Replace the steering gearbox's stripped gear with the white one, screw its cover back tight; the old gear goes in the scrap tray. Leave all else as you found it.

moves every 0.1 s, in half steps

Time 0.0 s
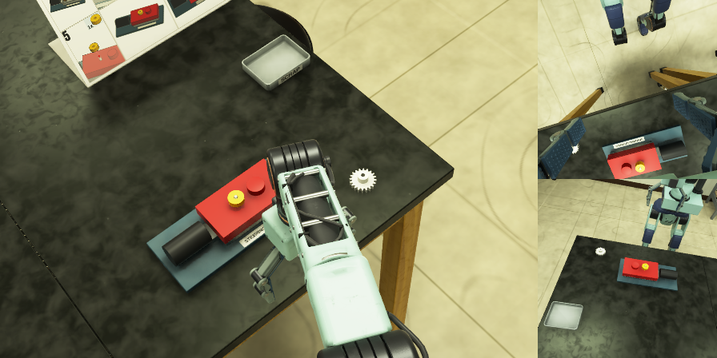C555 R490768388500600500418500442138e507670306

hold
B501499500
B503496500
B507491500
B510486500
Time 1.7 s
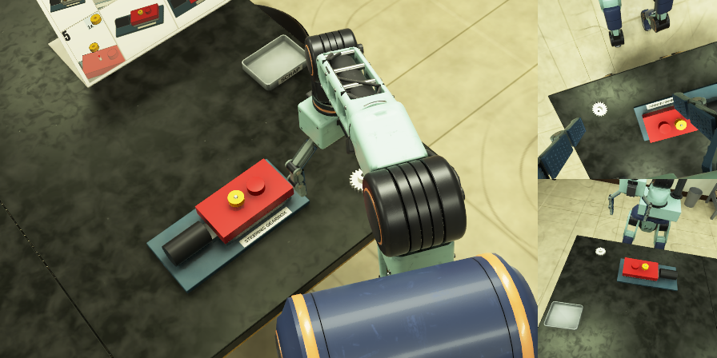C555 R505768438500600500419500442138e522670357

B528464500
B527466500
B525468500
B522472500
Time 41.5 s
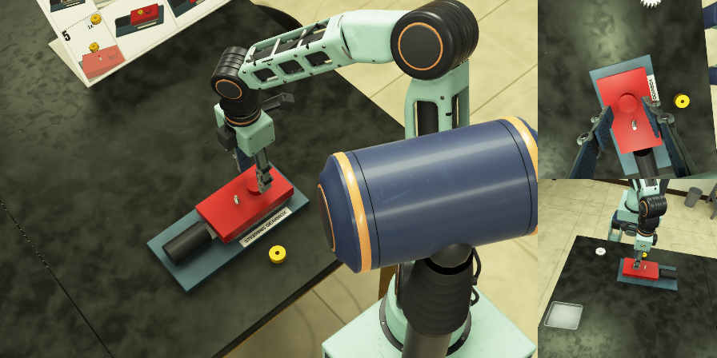C555 R466796455500600500562500421052e537683426

R500500500500500500500
hold
hold
R500512497500500500496
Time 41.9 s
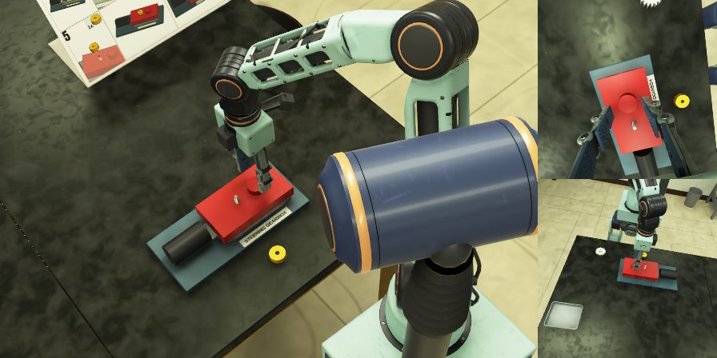C555 R466796455500600500562500421052e537683426

R500524497e501508516
R499526499
R500524500
R500518500
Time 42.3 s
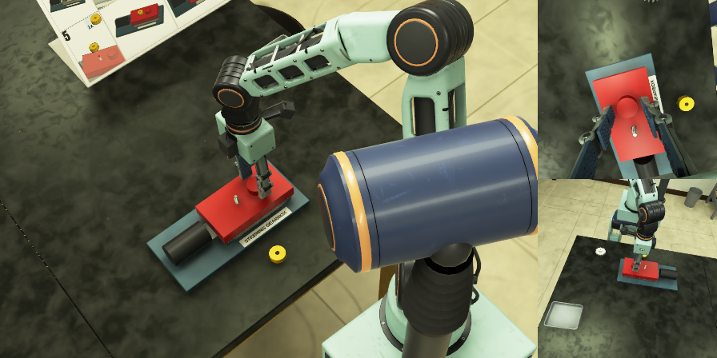C555 R466801454501600500562500421048e537685429

R500510500
R500504500
hold
hold
R500500500501500501460
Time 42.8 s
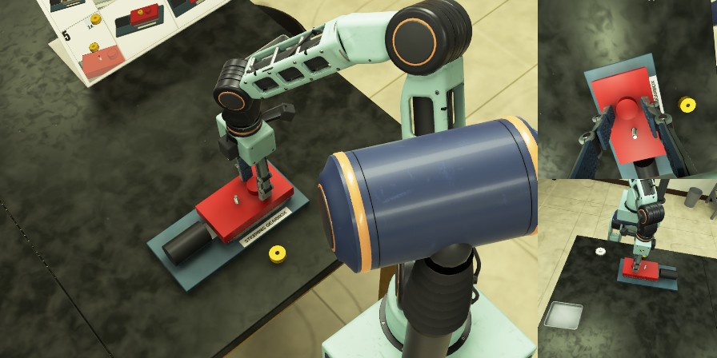C555 R466803454501600500562500421048e536685430

R500500500501500501460
R500498500500500500460
hold
hold
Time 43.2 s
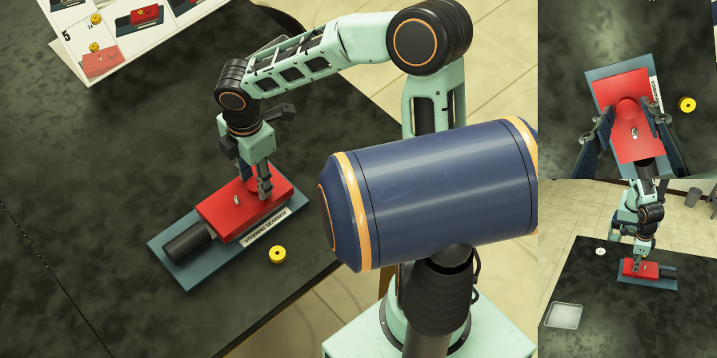C555 R466802454500600500562500421045e536685429

R500500500500500500460
R500500500500500500465
hold
hold
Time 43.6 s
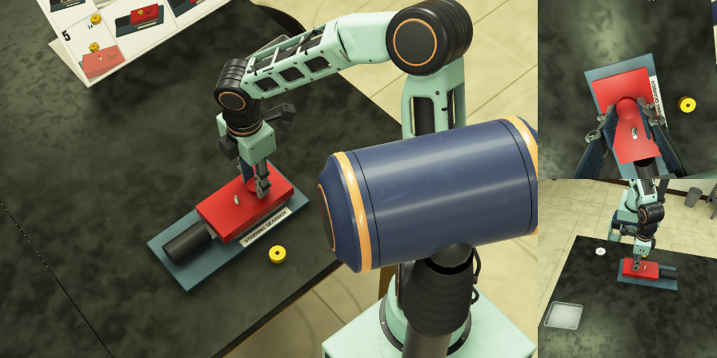C555 R466802454500600500562500421035e536685429

R500494500
R500484500
R500470500
R500460500
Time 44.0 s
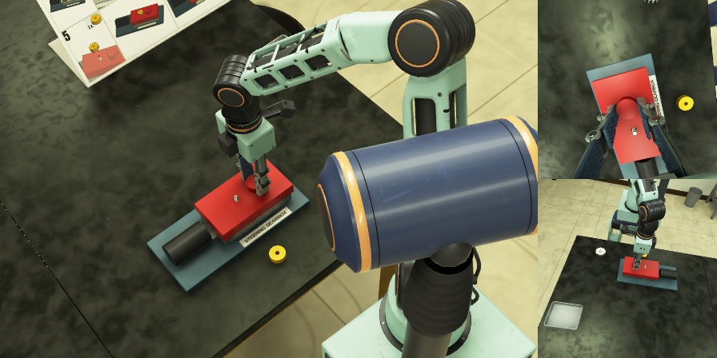C555 R466799454500600500562500421034e537684427

R500452500
R498448504
R482458522
R466474543
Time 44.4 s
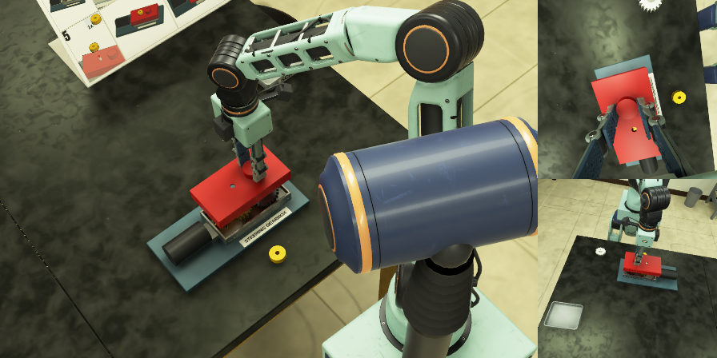C555 R465788456500600501562500421034e538682424

R453488564
R442496576
R438510577e455558566
R442528573
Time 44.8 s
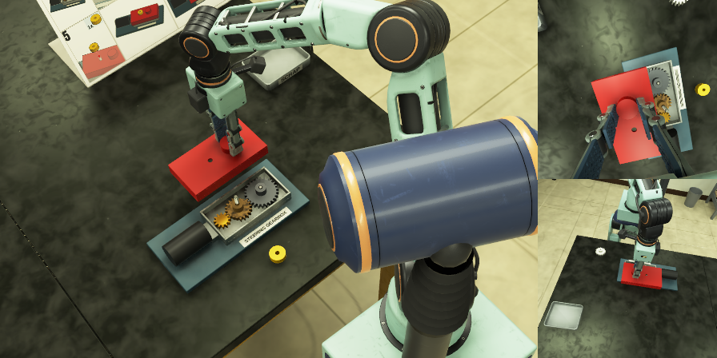C555 R453788471501600499562499421034e529692437

R453552561
R464574547
R479578528
R491570511
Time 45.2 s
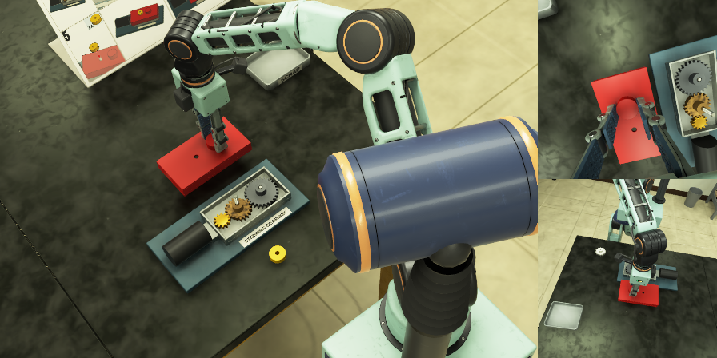C555 R445802482501600499561499421034e520704447

R499552501
R499534499
R501518501
R500510500500500500517
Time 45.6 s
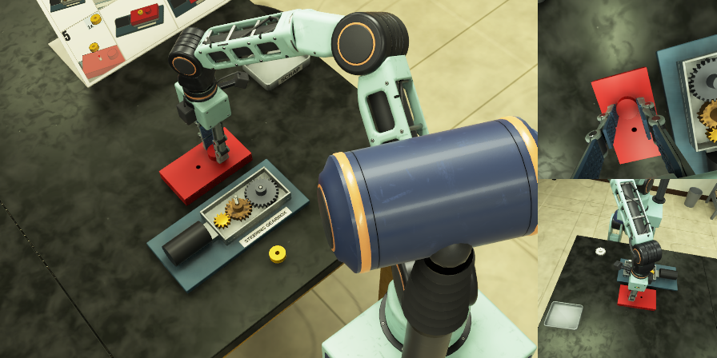C555 R445811482500600500562500421034e519707449

R500504500
hold
hold
hold
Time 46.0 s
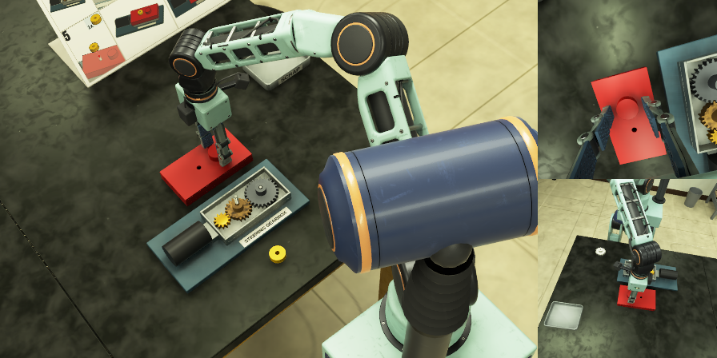C555 R445811482500600500562500421052e519707449

hold
R500480500
R500456497500500500494
R502442493e516478488
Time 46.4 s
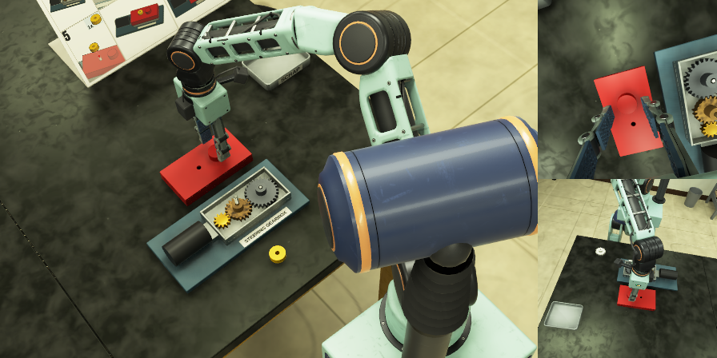C555 R445805482500600500562500421046e520705448

R508442485e519474485
R514448462
R520458437
R527476420
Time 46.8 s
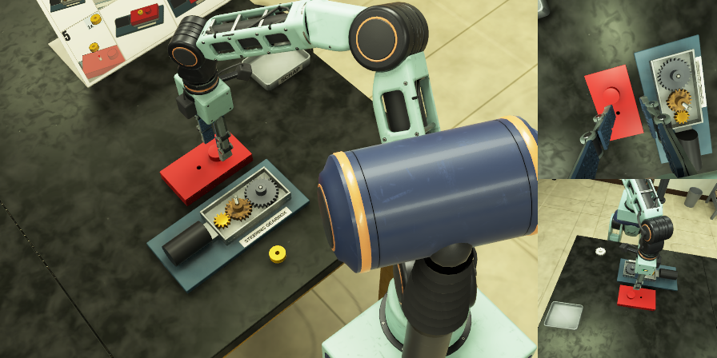C555 R448795472500600501562501421046e525697442

R530492415
R528500413
R528502413
R525508424497500500500
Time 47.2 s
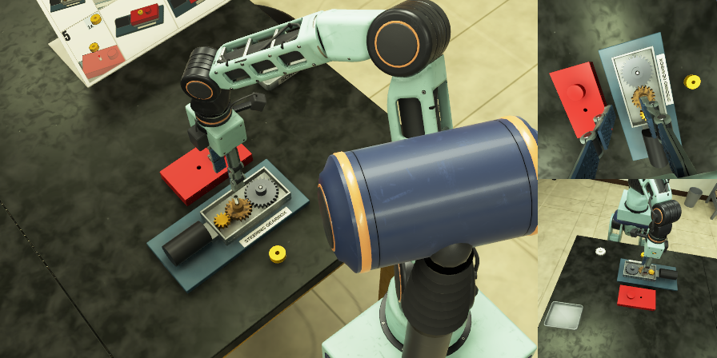C555 R455795453500600501562501421046e530686431

R520512443e514482476
R511510468e509494492
R505504490
hold
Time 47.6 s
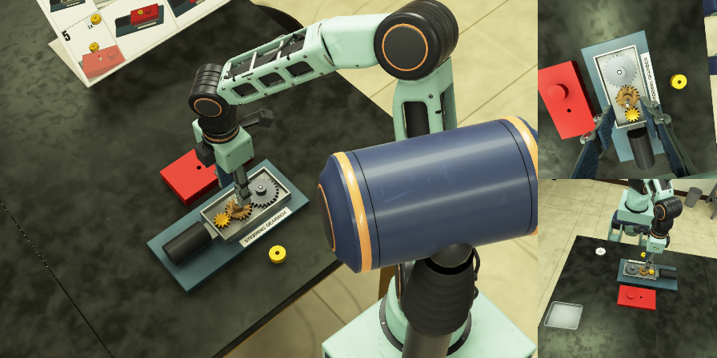C555 R457796447500600500562500421046e532684427

hold
R500516500493500510492
R501532501487500518500
R504538504484500521500
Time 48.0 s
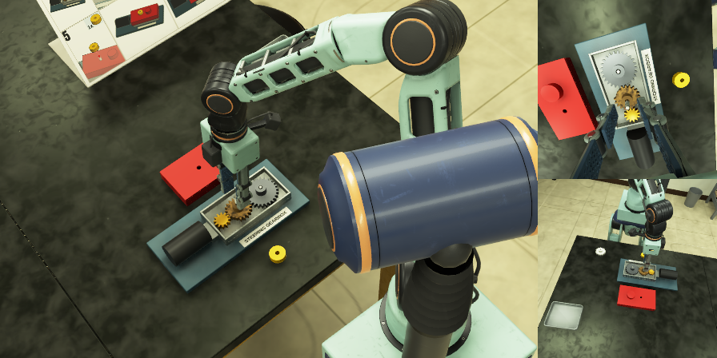C555 R457801447492599494562500421038e535686430

R501536501485500519500
R500528500490500512500
R500520500
R500516500
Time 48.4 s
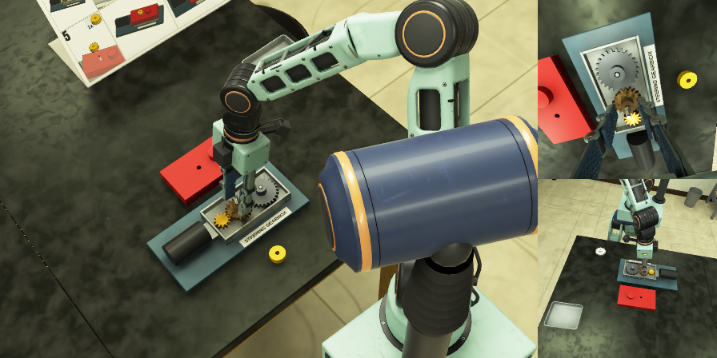C555 R457806447484598487562500421038e540691437

R500510500
hold
hold
R500500500500500500462
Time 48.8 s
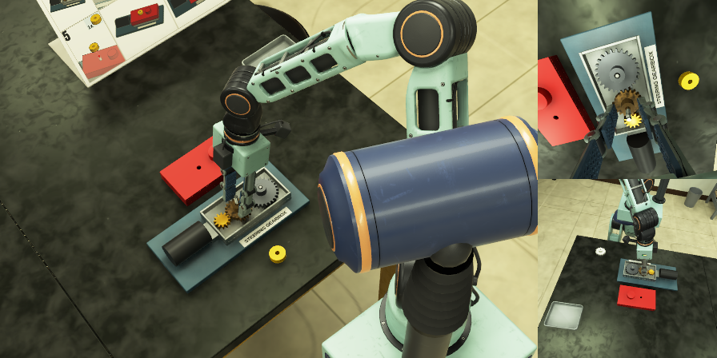C555 R457807447484598487562500421038e540691437

hold
hold
hold
R500500500
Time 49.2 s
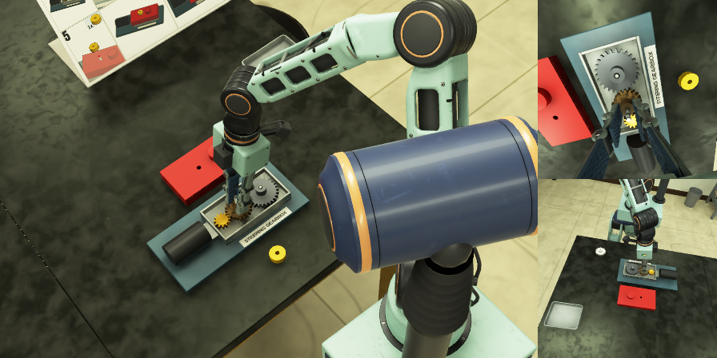C555 R457807447484598487562500421021e540691437

hold
R500498500
R500490500
R500480500
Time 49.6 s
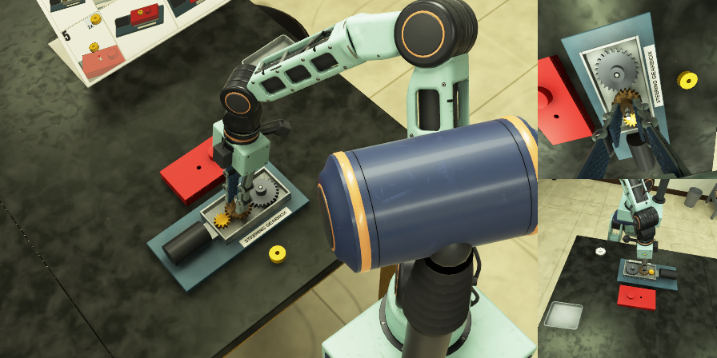C555 R457806447484598487562500421021e540691437

R500468500
R500458500
R500448500
R501442504500502500500
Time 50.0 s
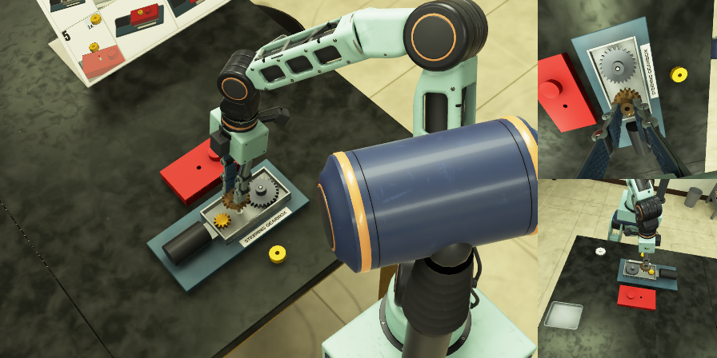C555 R457796447484598488561500421021e542687432

R505454523500516500500
R510472546500530500500
R512486565500534500500e508502503
R516494578500534500500
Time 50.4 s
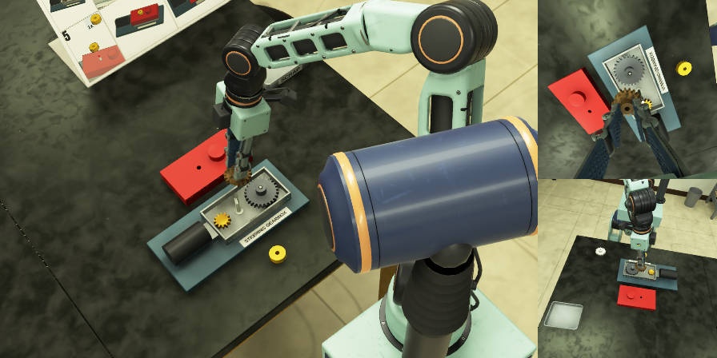C555 R459790458482598491544500410021e544685429

R518498584500536500500
R517500583500536500500
R517500583501536499500
R518500584501536499500
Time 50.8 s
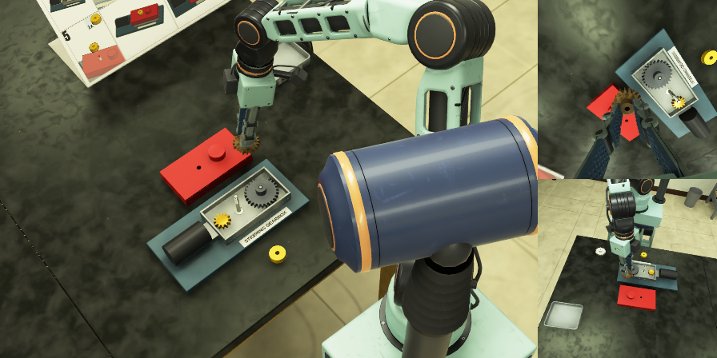C555 R463790477481598496517499401021e544688433

R518500584503536500500
R517500583503536500500
R517498583501536501500
R517500583500536500500
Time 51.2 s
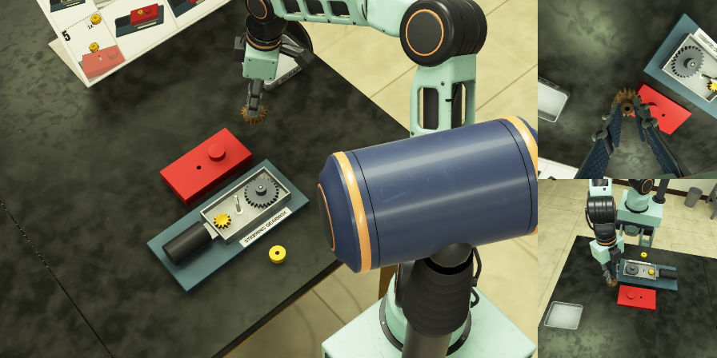C555 R467790495480598501490499401021e543691437

R517500585501536499500
R518500584503536500500
R518500584503536500500
R517500583501536501500e486532529
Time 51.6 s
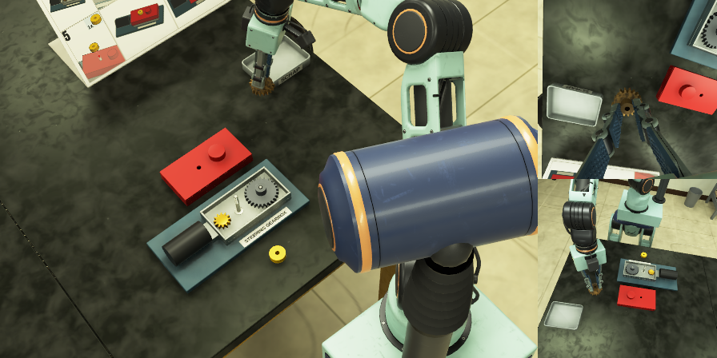C555 R471790514481598507463499407021e539697443

R516500584500536500500e483538532
R517500585501536499500e478538532
R520504586503536500500
R519512581503536500500
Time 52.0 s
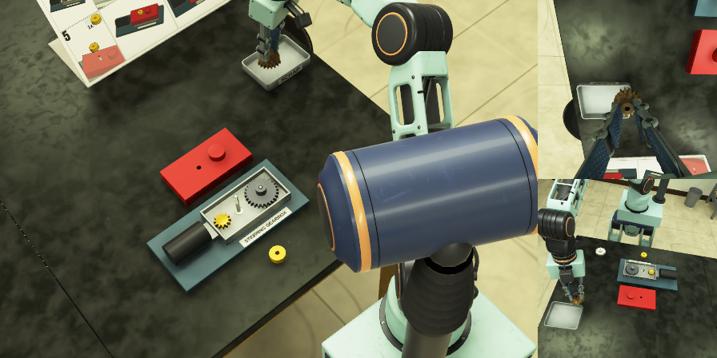C555 R475790532484598511440499420021e535706451

R517524577503536500500
R513538570503536500500
R508548547501536499500
R505550526501534499500
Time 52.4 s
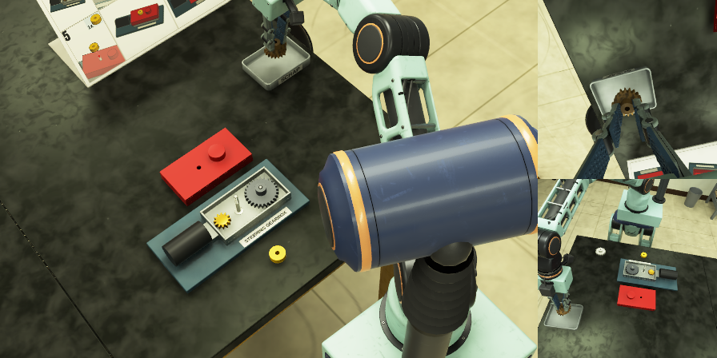C555 R478799545488598515420500440021e528717457

R501532510503520500500
hold
hold
hold
hold
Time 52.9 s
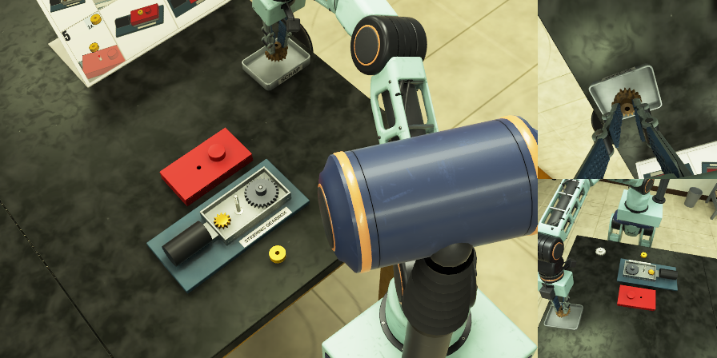C555 R478802546489598517417500444021e527718458

R500500500
R500514500
R497542500
R496556498
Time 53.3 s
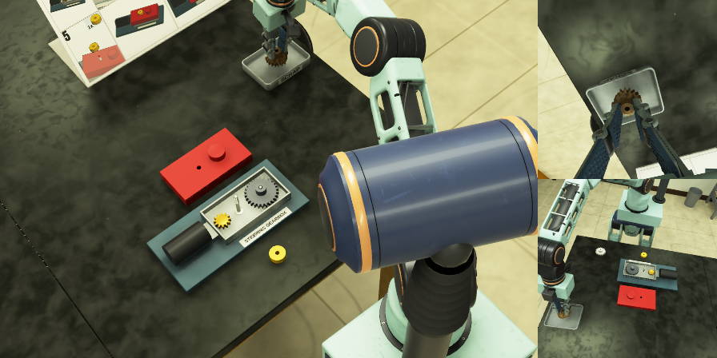C555 R477808545489598516417500444021e527720458

R497546500
R500528500
R500518500
R500510500500500500519
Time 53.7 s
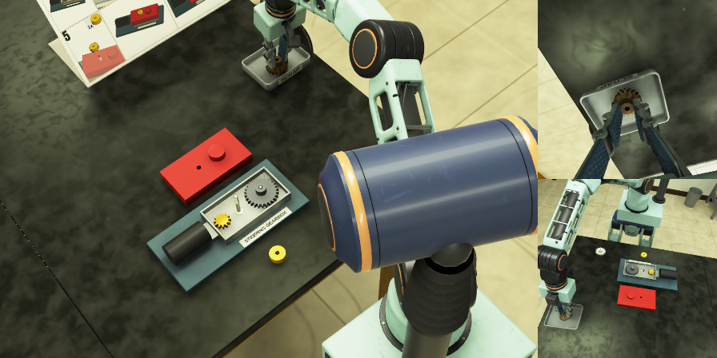C555 R477813545489598517417500444021e527722460

hold
hold
hold
hold
hold
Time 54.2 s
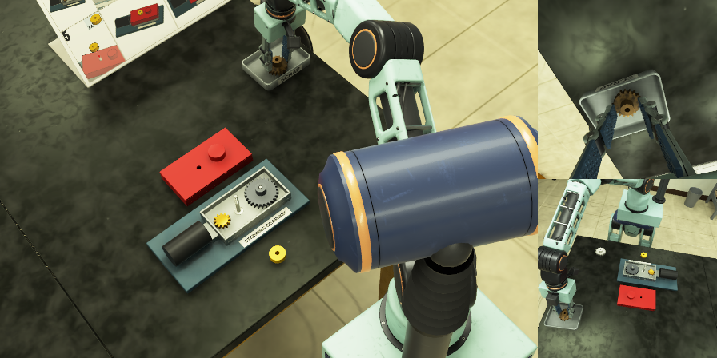C555 R477814545489598517417500444040e527722460

hold
hold
R500466500
R502436496500498500510
R509444480499486499500
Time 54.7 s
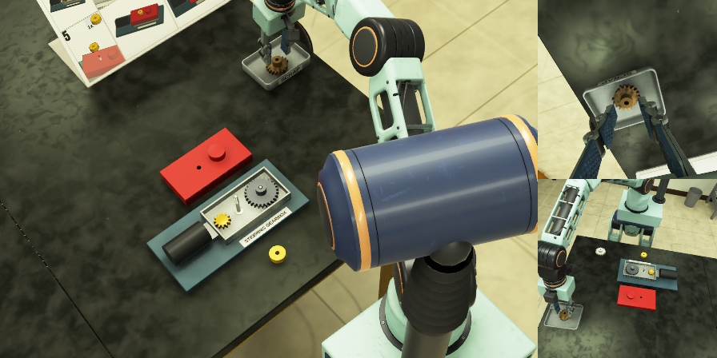C555 R477809546489598517417500444040e527719458

R520478462496472498500
R529494449494464497500e550466483
R532496437496464496500
R535498435497464497500
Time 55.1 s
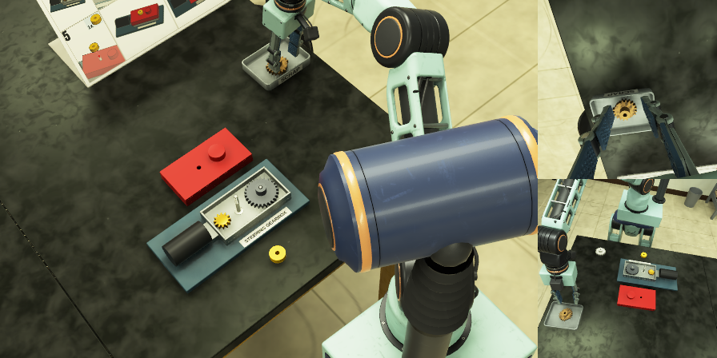C555 R483804535488599512433500426050e536711454

R535498435497464497500
R535500435496464496500
R533500433496464496500
R533500433496464496500
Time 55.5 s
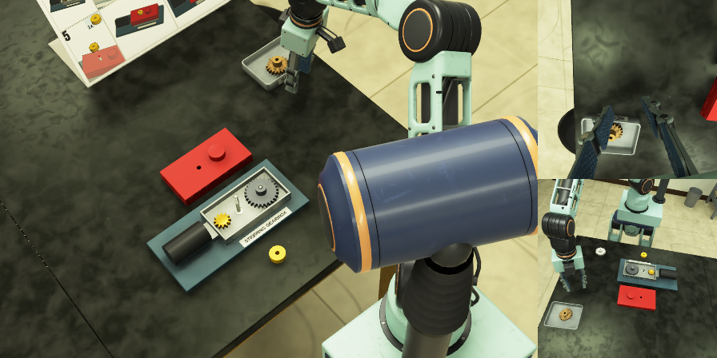C555 R489804522488599508453501412050e545702447

R535500435496464496500
R535502435496464496500e538478473
R533500436496464496500e535480473
R536500436497464494500e531476468
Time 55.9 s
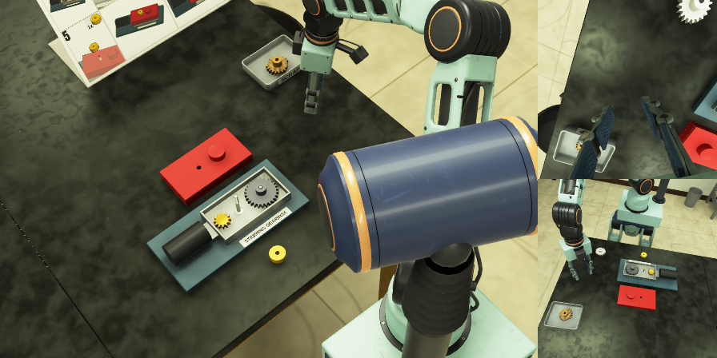C555 R498804506490599503482501402050e553696440

R535500435497464494500
R535500435497466494500
R535500435499466496500
R535500435499464496500
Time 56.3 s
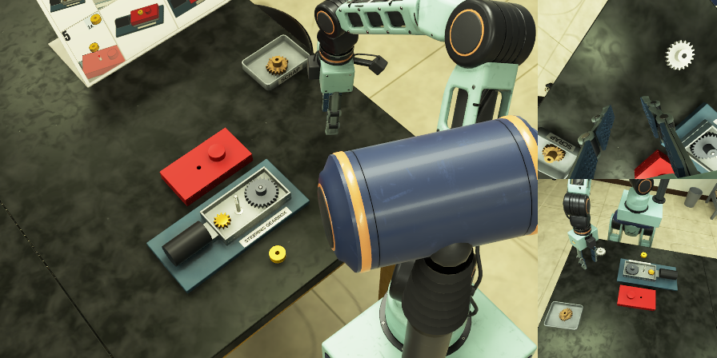C555 R506804491493600500509501400050e558689432

R535500435499464496500
R533500436500464494500
R533502436500464494500e517480457
R535504435499464496500e518480455
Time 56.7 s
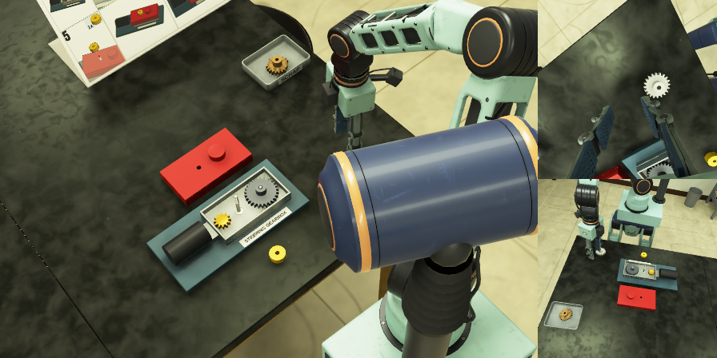C555 R513804477497600500536501407050e562684421

R535504437499466496500e513480455
R530508444502464496500e511484462
R523514457502466496500e509490475
R512510478500480497500
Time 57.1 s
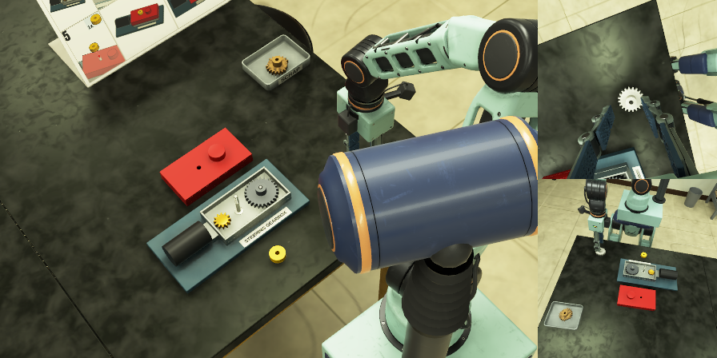C555 R520806465500600501559501419050e564680413

hold
hold
R497516500497500500486
R494530500
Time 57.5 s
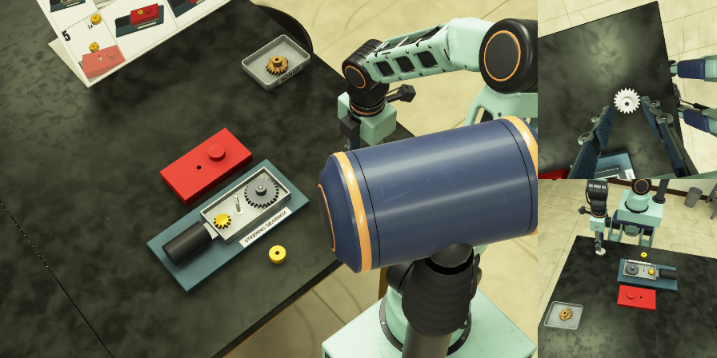C555 R520806464500600500562500421050e564681414

R494534500500500500500
R499532499
R500522500
R500512500
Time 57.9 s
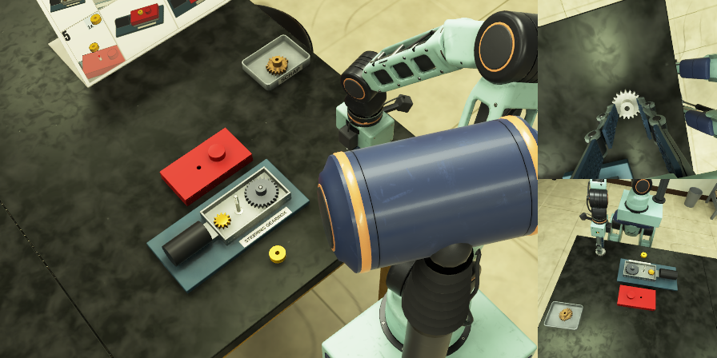C555 R519814464500600500562500421036e564683419

R500504500
hold
hold
R500500500500500500464
hold
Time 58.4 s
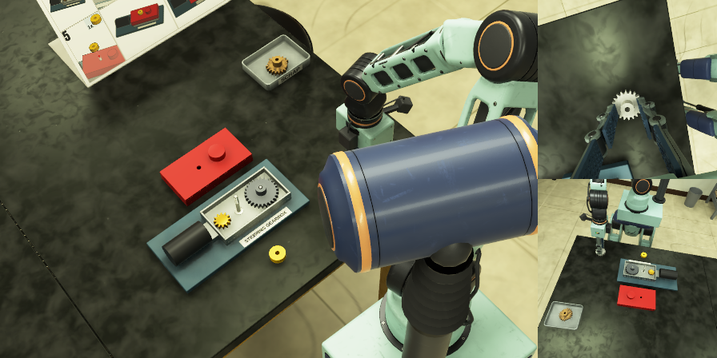C555 R519814464500600500562500421036e564683419

hold
hold
hold
hold
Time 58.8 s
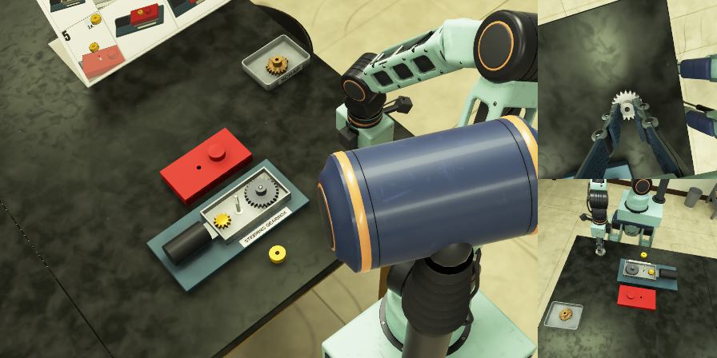C555 R519814464500600500562500421021e564683419

R500490500
R500472500
R500452500
R497440500
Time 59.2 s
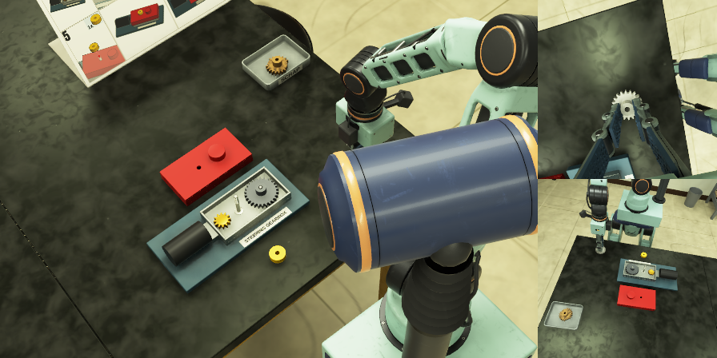C555 R519809464500600500562500421021e563681415

R486432497
R471422492e483476450
R450430484
R427452481
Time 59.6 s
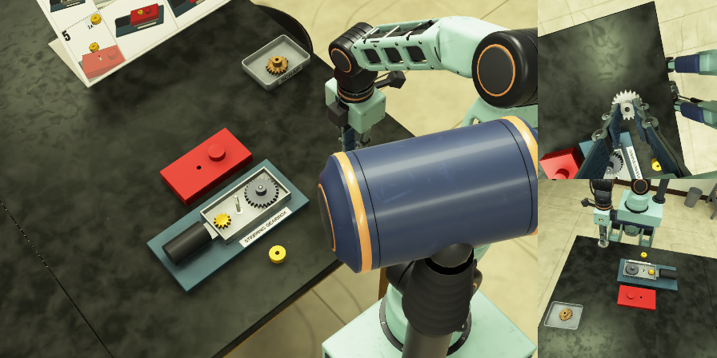C555 R513793463500600500562500421021e559676404

R413476477
R406490476
R405498474
R405500474
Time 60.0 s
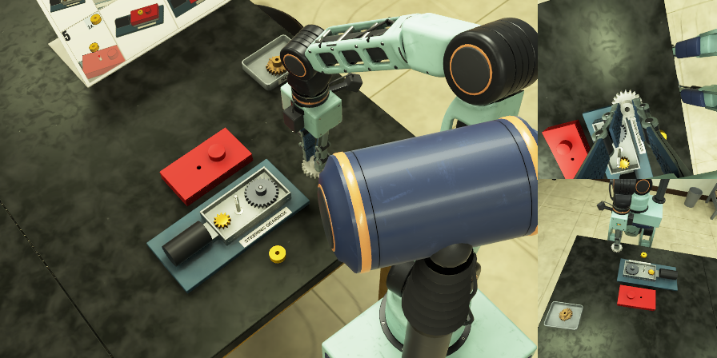C555 R493790457501600500562499421021e551675408

R406500476
R407500474
R407502474
R405502474
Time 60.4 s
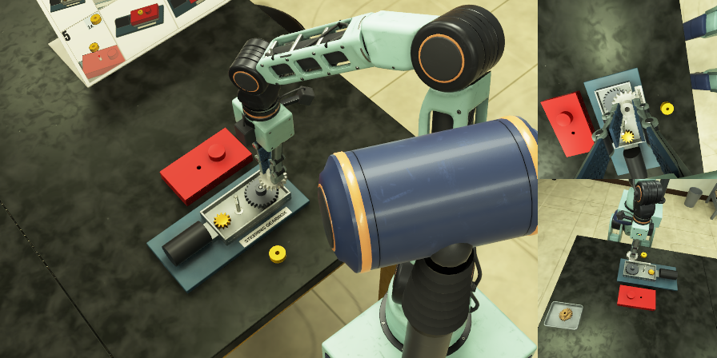C555 R475790452501600500562499421021e541678417

R416508477
R430516481e462522538
R454516489
R482508495
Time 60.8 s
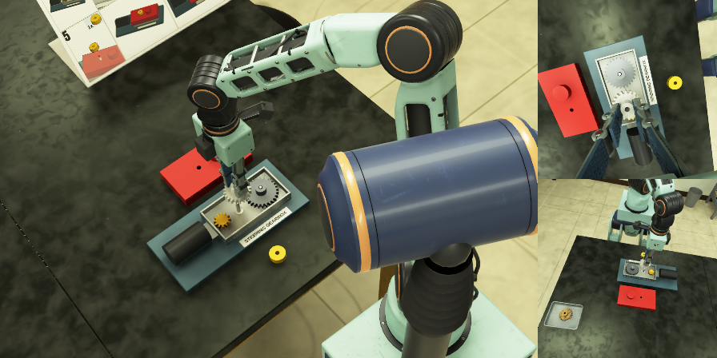C555 R457793447501600500562499421021e532682425

hold
hold
R500500500
R500502500
